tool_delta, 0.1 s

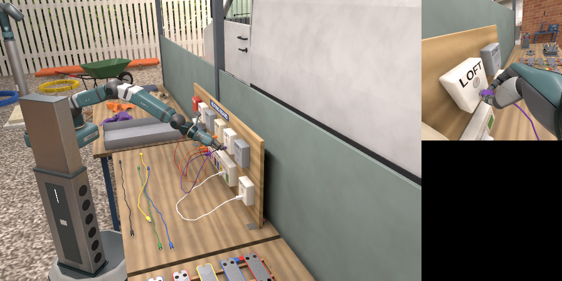R 21 676 1457, 72 64 28, 37 -1 -93, 3, tips 15 35 124, 16 61 125, 7 45 63. Base. Camera 964, -2 40 92, 100 4 0

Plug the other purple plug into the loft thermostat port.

R501499501500500500497t502514495i502485495m500500500 B500500500
